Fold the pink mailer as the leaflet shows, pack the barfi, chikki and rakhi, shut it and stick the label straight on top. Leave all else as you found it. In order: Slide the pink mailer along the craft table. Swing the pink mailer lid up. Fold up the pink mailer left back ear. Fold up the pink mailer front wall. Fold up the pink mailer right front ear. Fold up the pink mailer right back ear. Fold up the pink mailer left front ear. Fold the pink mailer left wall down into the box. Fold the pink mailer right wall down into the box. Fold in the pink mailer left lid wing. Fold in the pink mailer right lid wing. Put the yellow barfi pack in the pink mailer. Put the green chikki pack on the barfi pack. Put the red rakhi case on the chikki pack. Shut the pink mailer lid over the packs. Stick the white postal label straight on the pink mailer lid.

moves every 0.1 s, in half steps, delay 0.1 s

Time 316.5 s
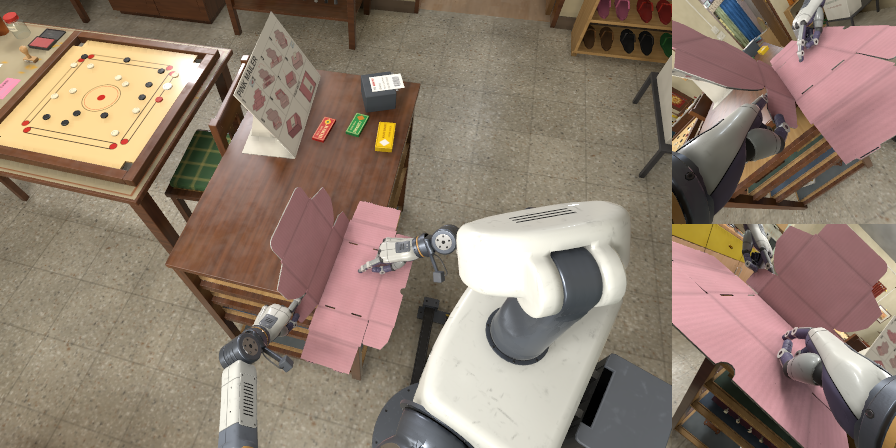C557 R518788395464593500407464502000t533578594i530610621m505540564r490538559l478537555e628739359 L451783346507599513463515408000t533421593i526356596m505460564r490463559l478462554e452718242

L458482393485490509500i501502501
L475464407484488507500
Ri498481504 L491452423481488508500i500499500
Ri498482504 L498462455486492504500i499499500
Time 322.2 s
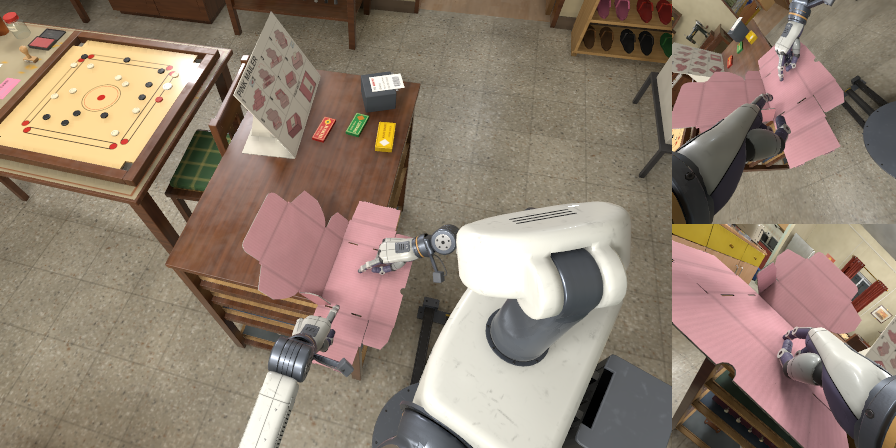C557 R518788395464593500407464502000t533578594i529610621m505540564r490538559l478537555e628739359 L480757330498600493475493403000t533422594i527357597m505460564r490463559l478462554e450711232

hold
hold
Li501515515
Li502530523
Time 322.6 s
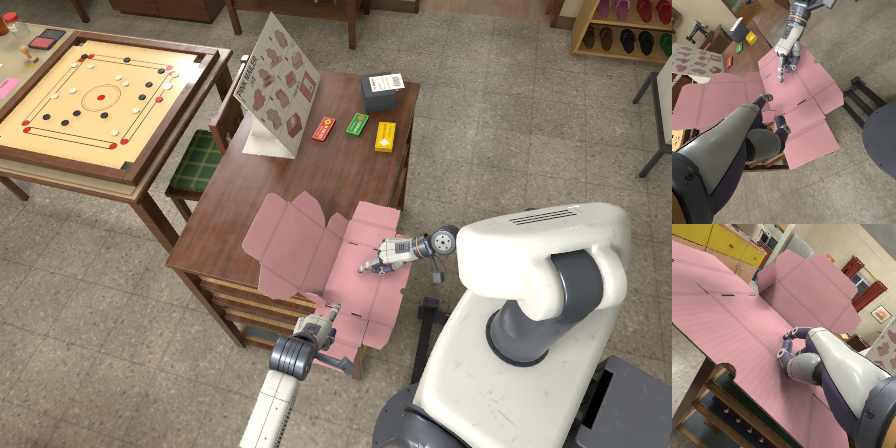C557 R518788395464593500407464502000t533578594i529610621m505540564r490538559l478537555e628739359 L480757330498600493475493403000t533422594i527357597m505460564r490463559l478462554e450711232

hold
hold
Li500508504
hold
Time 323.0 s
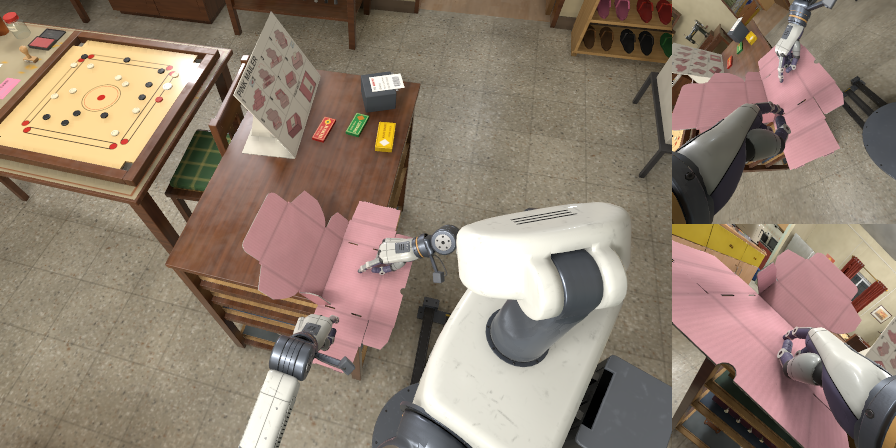C557 R518788395464593500407464502000t533578594i529610621m505540564r490538559l478537555e628739359 L480757330498600493475493403000t533422594i529386619m505460564r490463559l478462554e450711232

hold
Ri498484505
hold
L501500508
L513496541494498501500
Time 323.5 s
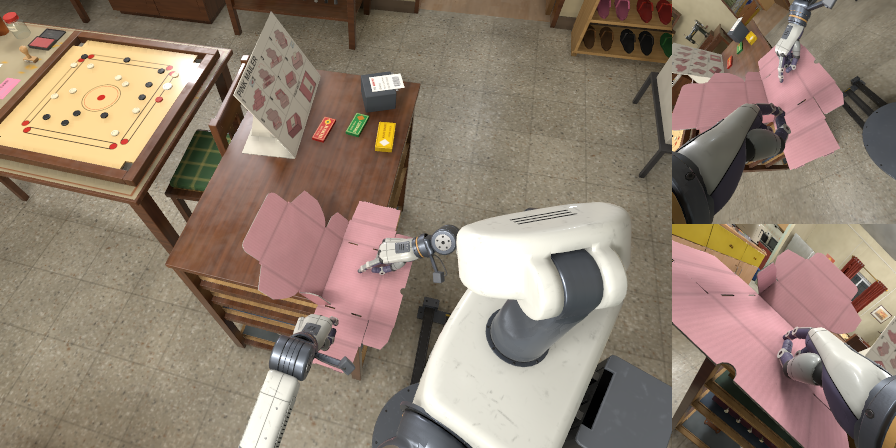C557 R518788395464593500407464502000t533578594i529610621m505540564r490538559l478537555e628739359 L480757330498600493475493403000t533422594i529390621m505460564r490463559l478462554e450711232

L525494580492494501500
L533492605489492501500
L535494609487492503500
L534506600487492503500
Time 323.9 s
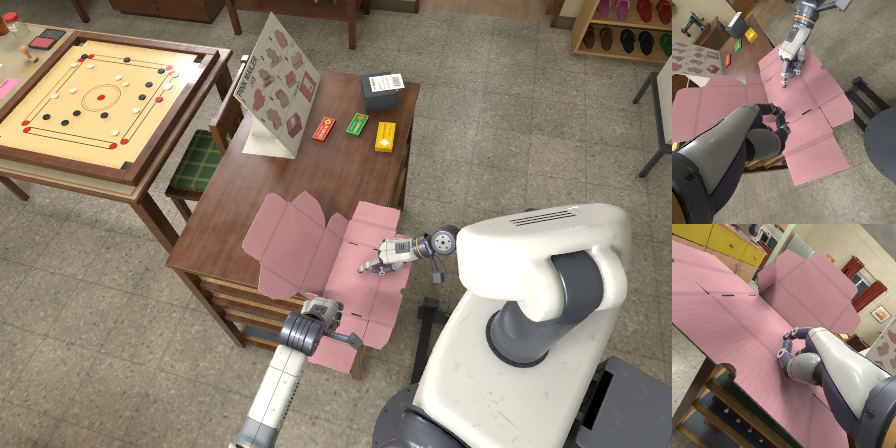C557 R518788395464593500407464502000t533578594i529610621m505540564r490538559l478537555e628739359 L486756345498599487479487403000t533422594i529390621m505460564r490463559l478462554e450717256

L532526593489492504500
L528554577487492503500
Ri498483504 L522574562487494503500
L514580537
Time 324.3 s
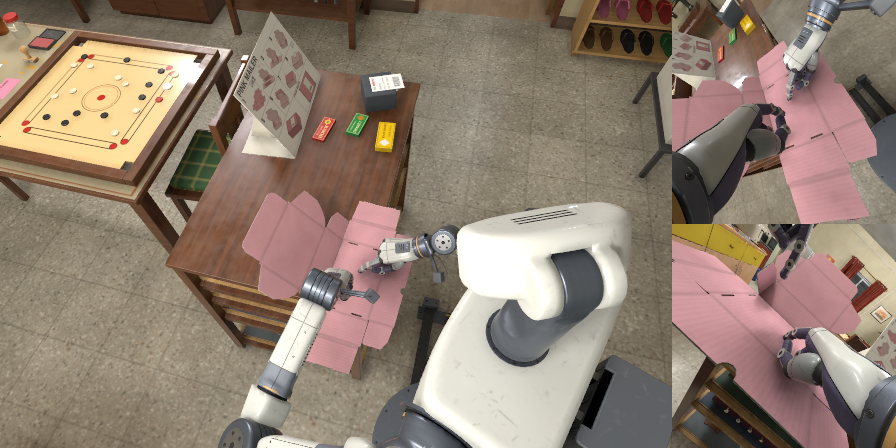C557 R518788395464593500407464502000t533578594i529610621m505540564r490538559l478537555e628739359 L491760360497598480484479403000t533422594i529390621m505460564r490463559l478462554e454720273

L505572519497498500500e520518514
L498560506
R503516500 L499550502
R503490500 L499540502
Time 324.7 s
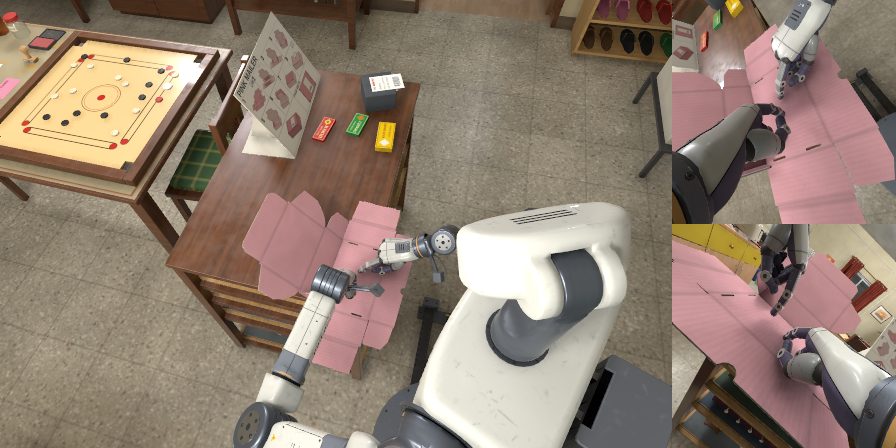C557 R518788394464593500407464502000t533578594i529610621m505540564r490538559l478537555e628739359 L493776365497597475486475404000t533422594i529390621m505460564r490463559l478462554e459724277

R508464499 L499530502
R538454498501498496500 L498524499
R573458495502496501500i500501500e572448494
R598472490499492507500i501510498e591426489 Li500496499
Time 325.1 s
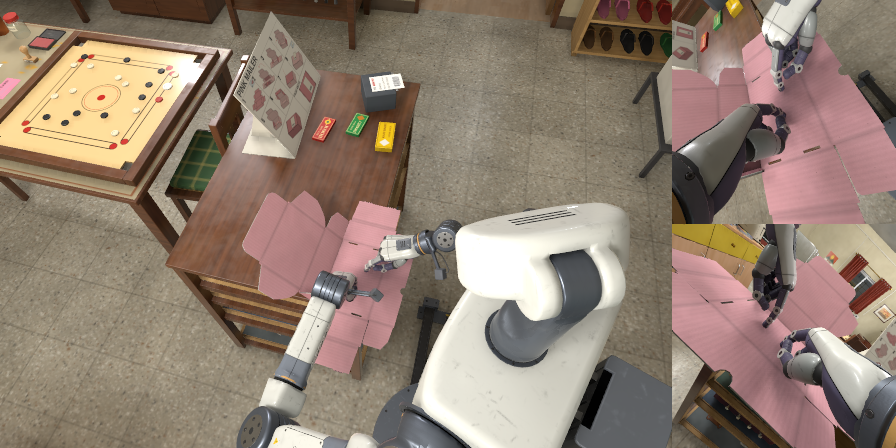C557 R523781394467594500406467501000t533578594i527594625m505540564r490538559l478537555e636734359 L493778366498598479486479403000t533422594i529393622m505460564r490463559l478462554e460726276

R605484488500492510500i501511498e590418481
R602510485499492514500i501511497e569434460 Li501495498
R597538486498492519500i501507498e534468433
R587564486498490522500e499504416 Li501494498
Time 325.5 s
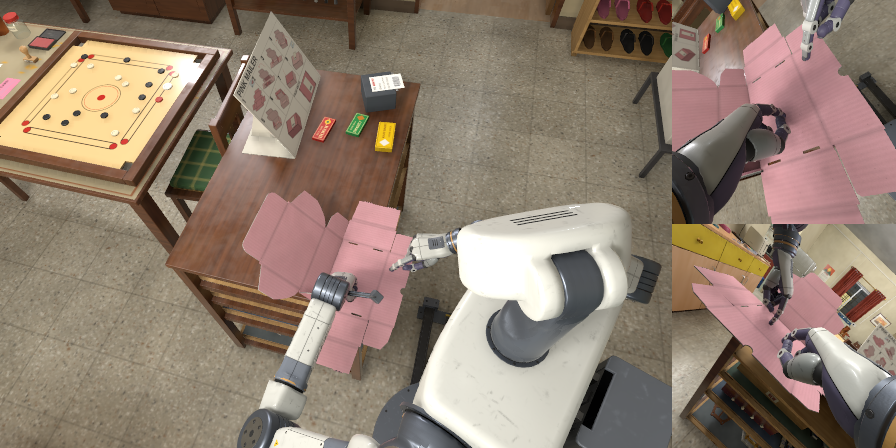C557 R543780390459591498409459496000t533578594i528607623m505540564r490538559l478537555e649721351 L493779366498598480486480403000t533422594i528393622m505460564r490463559l478462554e460726275

R578580484498490524500e474528424
R571588483498490524500 Li501494498
R565582486497492523500 Li501493497
R543554491499494514500
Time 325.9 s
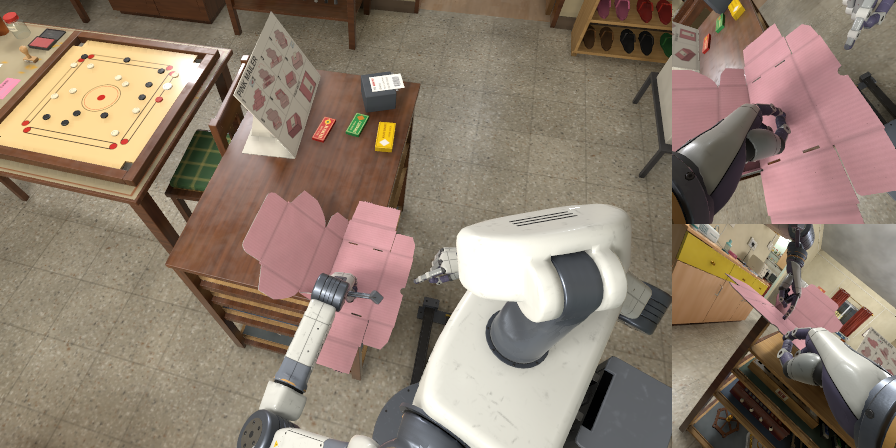C557 R558795386445583494417444491000t533578594i529610622m505540564r490538559l478537555e643727339 L493779365498598480486480403000t533422594i528392622m505460564r490463559l478462554e460726275

R517524498 Li501493497
Li501493498
Li502492497
hold
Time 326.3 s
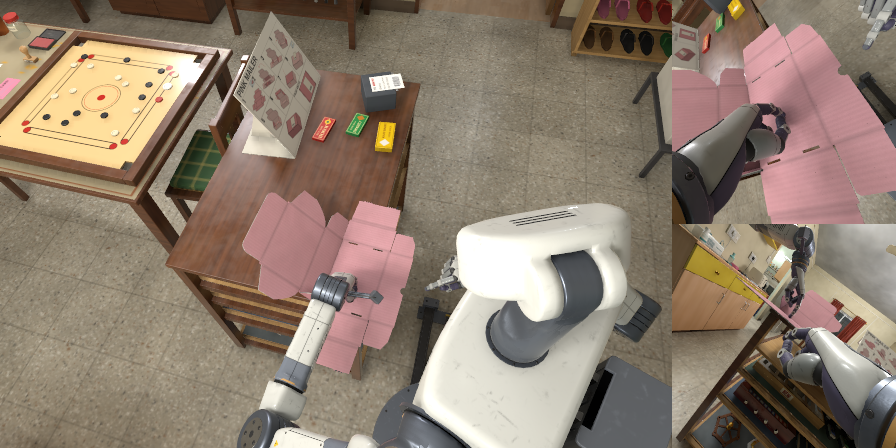C557 R562799385441580493420441489000t533578594i529610622m505540564r490538559l478537555e642729339 L493779365498598480486480403000t533422594i528392622m505460564r490463559l478462554e460726275

Li502492497
hold
hold
Li501491497
R498504506
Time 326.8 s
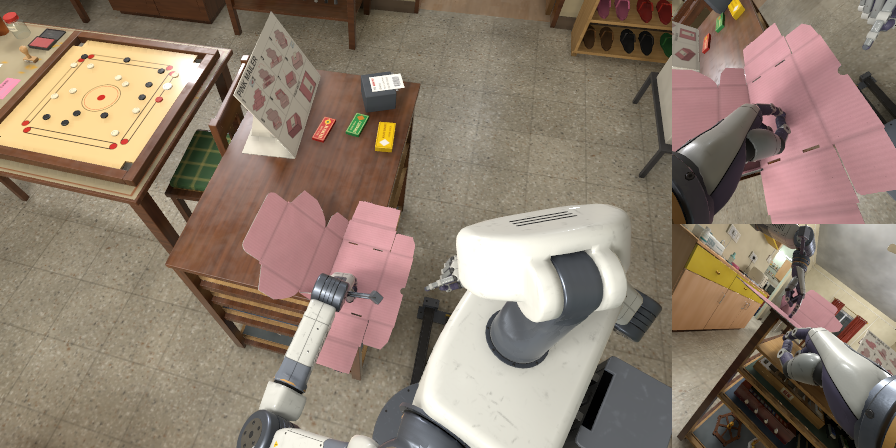C557 R562799385441581493420441489000t533578594i529610622m505540564r490538559l478537555e642729339 L493779365498598480486480403000t533422594i529392622m505460564r490463559l478462554e460726275

Li501492497
Li501492496
R499502504 Li501495497
hold
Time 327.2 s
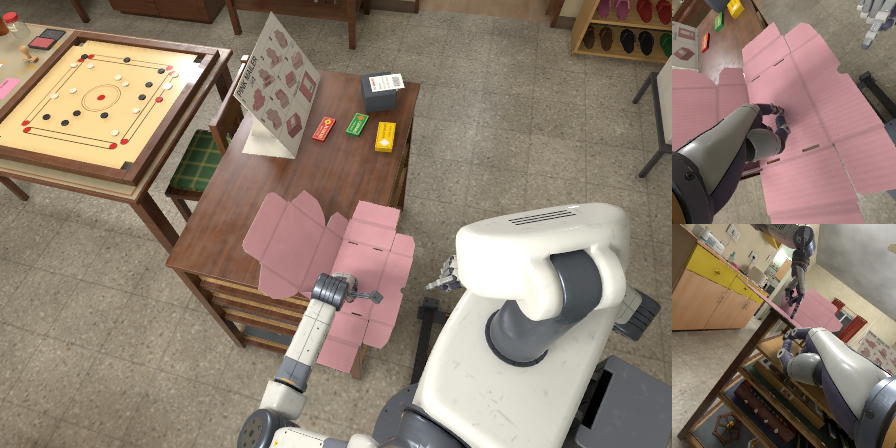C557 R562799386441581492420441489000t533578594i529610622m505540564r490538559l478537555e642729339 L493779365498598480486480403000t533422594i530382618m505460564r490463559l478462554e460726275

Li500499499
Ri495513494
Ri496515493 Li501500500
Li500504502
Ri500507495 Li500505503
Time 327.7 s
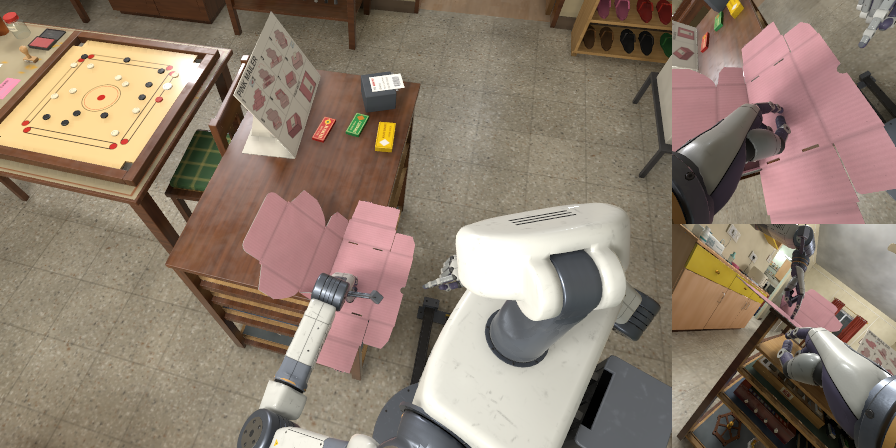C557 R562799386441581492420441489000t533578594i525620617m505540564r490538559l478537555e642729339 L493779365498598480486479403000t533422594i530382618m505460564r490463559l478462554e460726275

Ri500505496 Li500506503
Ri500506496 Li500505502
Li500506502
Ri501506496 Li499507503
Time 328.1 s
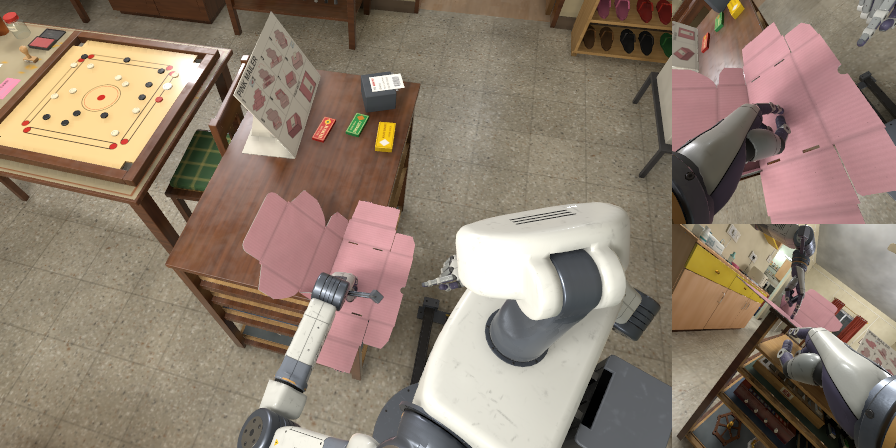C557 R562799386441581492420441489000t533578594i525628612m505540564r490538559l478537555e642729339 L493779366498598480486480403000t533422594i530384619m505460564r490463559l478462554e460726275

Ri501505496 Li499508503
Ri501505495 Li499509503
Ri501505495 Li499510503
Ri500505495 Li499512504
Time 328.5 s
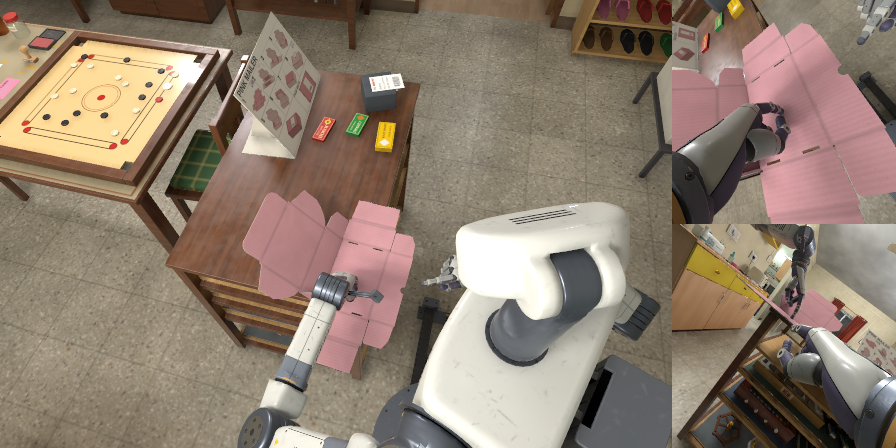C557 R562799386441581492420441489000t533578594i526634607m505540564r490538559l478537555e642729339 L493779366498598480486480403000t533422594i529385618m505460564r490463559l478462554e460726276

Ri501508492 Li499513505
Ri501508491 Li499514505
hold
R498500499 Li499514505
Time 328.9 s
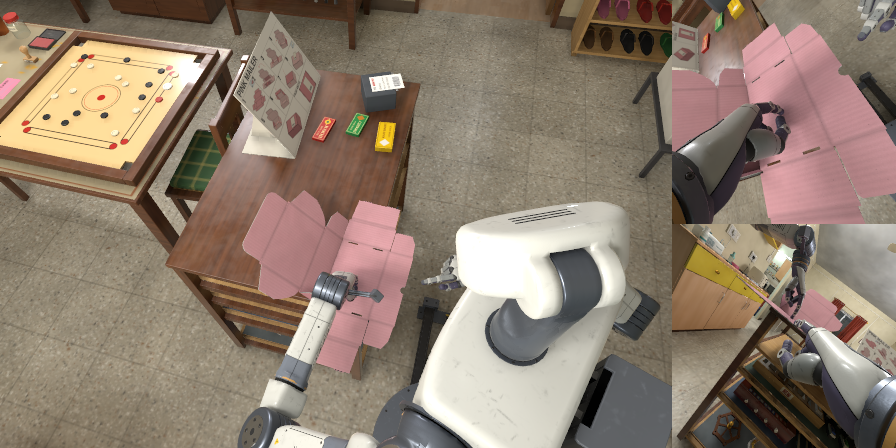C557 R562799386441581492420441489000t533578594i527642598m505540564r490538559l478537555e642729339 L493779366498598480486480403000t533422594i529386619m505460564r490463559l478462554e460726276

R500500497 Li499515506
hold
Li499514505
Li498516505
hold
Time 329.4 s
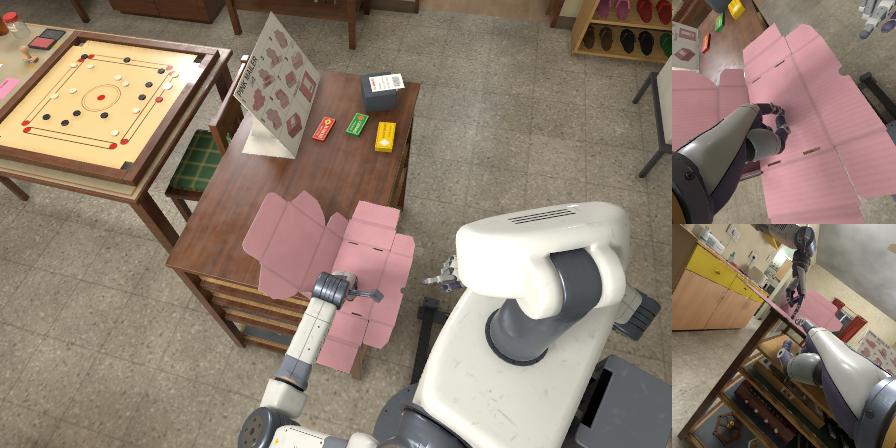C557 R562799386441581492420441489000t533578594i527643597m505540564r490538559l478537555e642729339 L493779367498598480486480403000t533422594i529387620m505460564r490463559l478462554e460726276

R493504499 Li498517505
R471530492499500504500 Li498517505
R444552483499500507500 Li498518505
R426546489
R426518499499500502500
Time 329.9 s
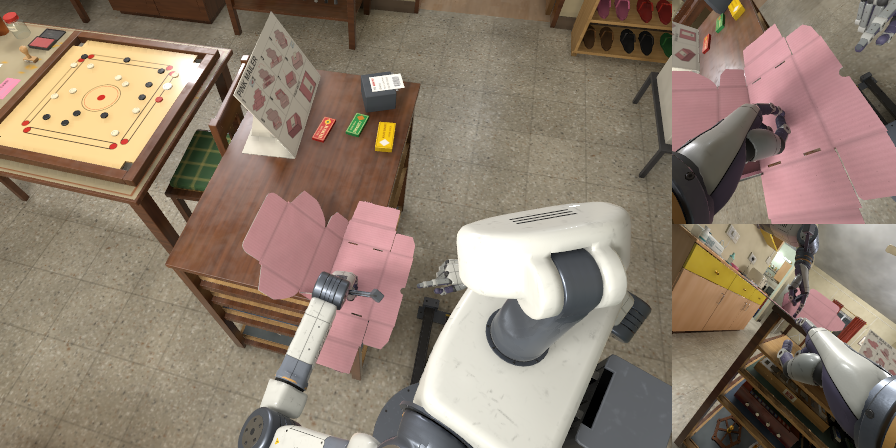C557 R555806384439579492422438490000t533578594i527643597m505540564r490538559l478537555e634735339 L494779367498598480486480403000t533422594i529389621m505460564r490463559l478462554e460726276

R444488506e487510513
R462472505e504498508 Li498517505
R478458505e517488504
R483450505500500497500i499501499
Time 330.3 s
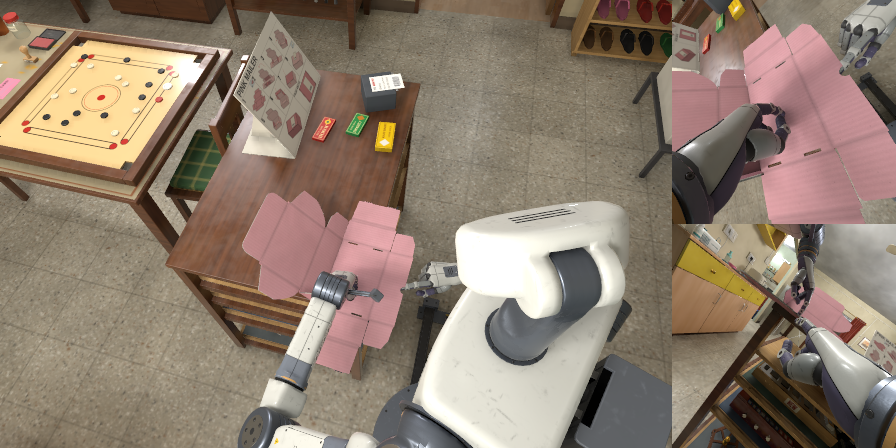C557 R545804384439579492422438490000t533578594i527642598m505540564r490538559l478537555e633736341 L494779367498598480486480403000t533422594i529390621m505460564r490463559l478462554e460726276

R486446507502500491500i498502498
R483444512501500486500i496504496
R481444513502502478500i494507492 Li500515504
R477446515503502471500i492510488
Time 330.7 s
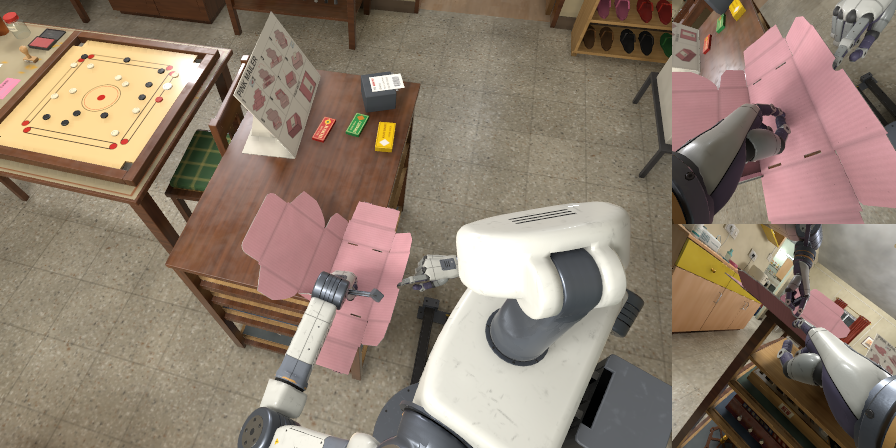C557 R543795385444582492419443488000t533578594i528638602m505540564r490538559l478537555e638732343 L493779367498598481486480403000t533422594i528391622m505460564r490463559l478462554e460726276

R470448517504502467500i491511487 Li501514503
R464452519502502466500i490510487
R461458520502502466500i493510487
R461466520503502461500i498507489 Li501513503
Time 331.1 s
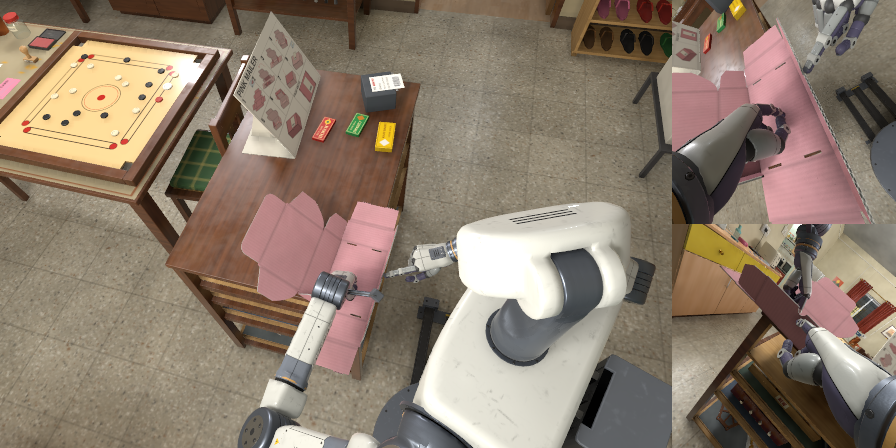C557 R538785388465594495407465487000t533578594i522645595m505540564r490538559l478537555e645724364 L493779367498598480486480403000t533422594i528392622m505460564r490463559l478462554e460726276

R464474519504502460500i505504494
R465480518504504460500i511501498 Li501512503
R466492516504504467500i511499502
R470504514503502474500i511495506 Li501511503
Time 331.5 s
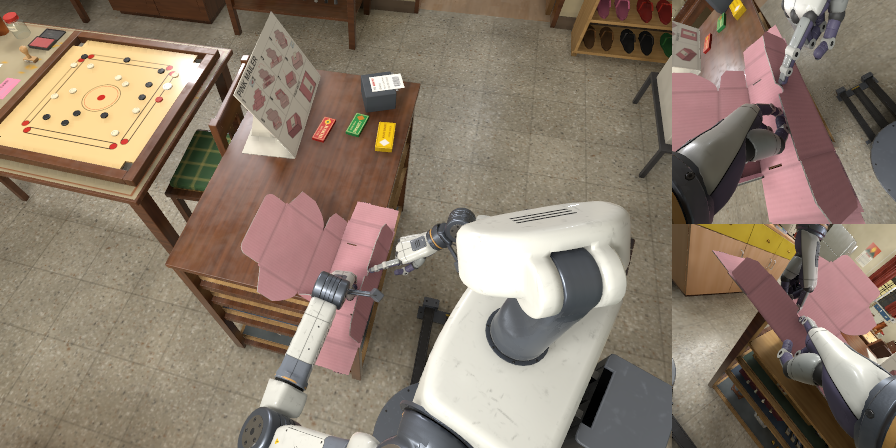C557 R533780391491600498401491487001t533578594i528648591m505540564r490538559l478537555e636728374 L493779367498598480486480403000t533422594i528392622m505460564r490463559l478462554e460726276

R481510510
R493510502i497493509
R511510493499500504500i488494509 Li499510503
R526508487499500517500i488493509
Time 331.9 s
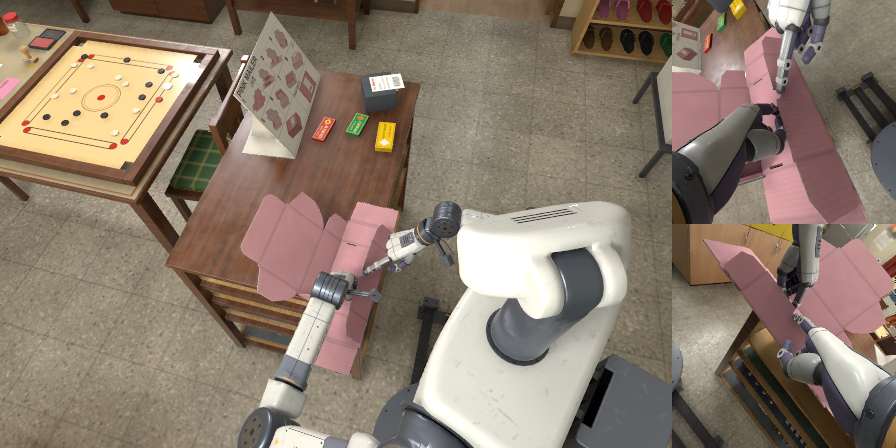C557 R530780393495600499401495487000t533578594i535644595m505540564r490538559l478537555e635729376 L493779367498598481487481403000t531422595i530392622m505460564r490463559l478462554e460726275

R534514487497500526500i488492509 Lt503501500i499509503
R537518489496500533500i489497503e553462463 Lt501500500i500509503
R536530491495502535500i490499500e545466467
R536536494495504535500i492502496e531480458 Lt499500500
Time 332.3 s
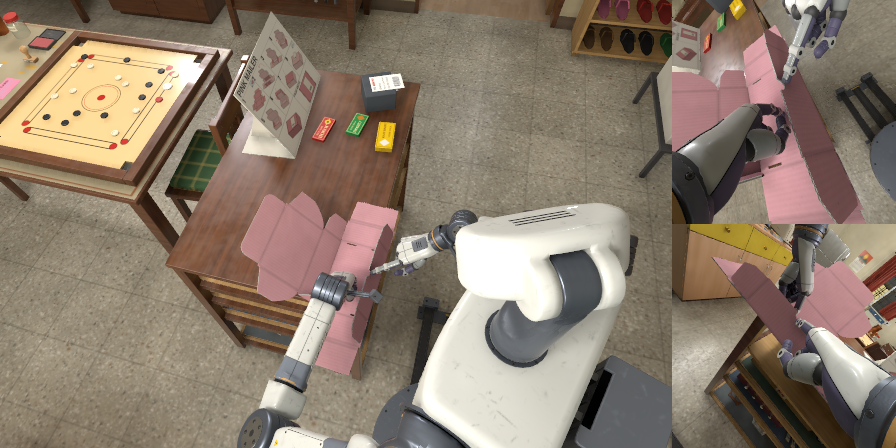C557 R535781389474596496405473486000t533578594i525644597m505540564r490538559l478537555e645722369 L493779366498598480486480403000t534422594i528391622m505460564r490463559l478462554e460726275

R534540497496504530500i495503494
R530540498497504526500i498501498
R524542496495504525500i500496504 Li501509503
R524538499495504522500i502493510
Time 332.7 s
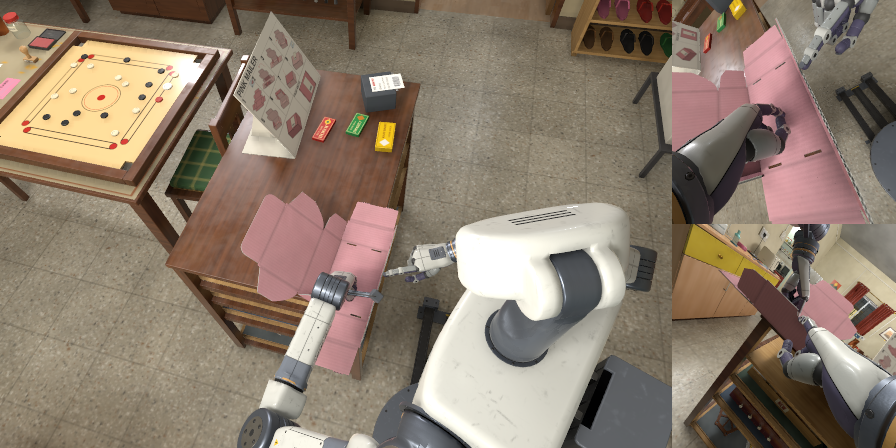C557 R540788386454589494412454487002t533578594i525648590m505540564r490538559l478537555e646725355 L493779366498598481486480403000t533422594i528391622m505460564r490463559l478462554e460726276

R530518514499500502500i502493509
R539496532503494477500i501494508 Li502509502
R547482544506490461500i496490511e549424602 Li502509502
R549478548507490459500i488491510e543412615
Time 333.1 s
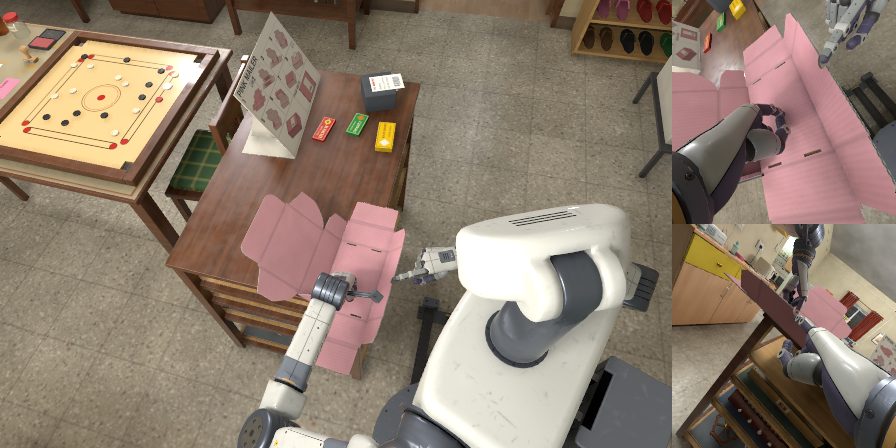C557 R546789389456590493412456484000t533578594i534645595m505540564r490538559l478537555e649720360 L493779366498598480486480403000t533422594i529390621m505460564r490463559l478462554e460726276

R546478551506490461500i488494506
R541478557506486464500i497503497
R533482576506482471500i503506494
R527488594505480478500 Li500509503
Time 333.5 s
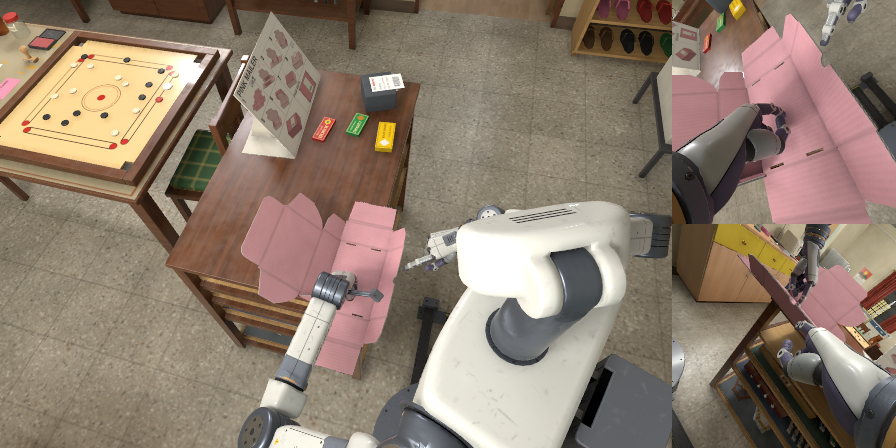C557 R556785399481598495406480474000t533578594i522639601m505540564r490538559l478537555e652705381 L493779366498598480486480403000t533422594i529390621m505460564r490463559l478462554e460726276

R521492607504478485500i503503497
R517494602503478490500
R511496569502486494500 Li500509503
R504498527
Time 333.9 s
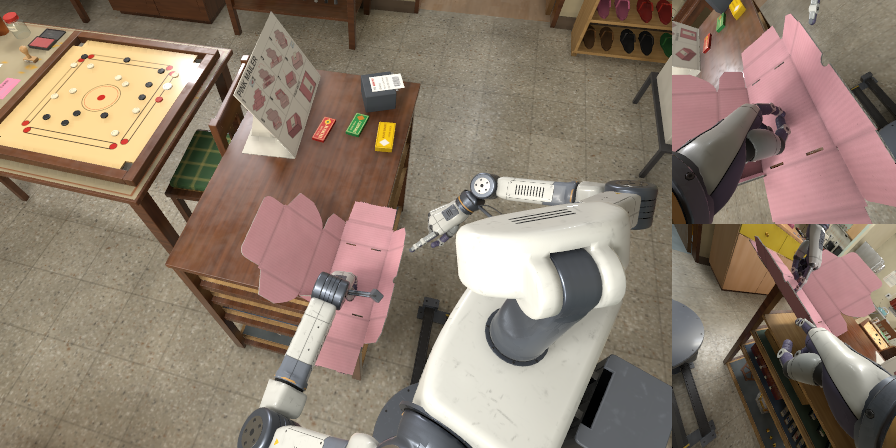C557 R560783417490599496408489461000t533578594i526643597m505540564r490538559l478537555e647704391 L493779366498598480486480403000t533422595i529391621m505460564r490463559l478462554e460726276

R500500503 Li500508503
Re499492507
hold
hold
